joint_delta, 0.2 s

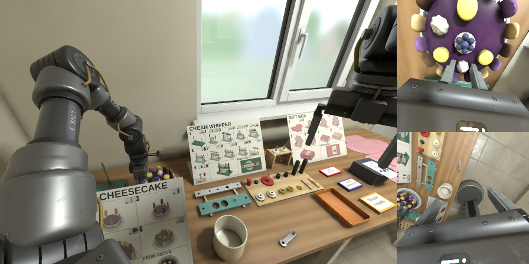R joints 151 -13 -144 73 -28 74 -170, 527 1 1168, 0 0 -100, 0 -100 0, 110. L joints -34 130 -20 112 -25 13 89, 360 576 818, 0 0 -100, -60 -80 0, 35. Torso joints 633. Base. Camera 120 59 1357, 67 57 -47, 64 -77 0

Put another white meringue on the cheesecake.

L505502498501498504500507 B500500500
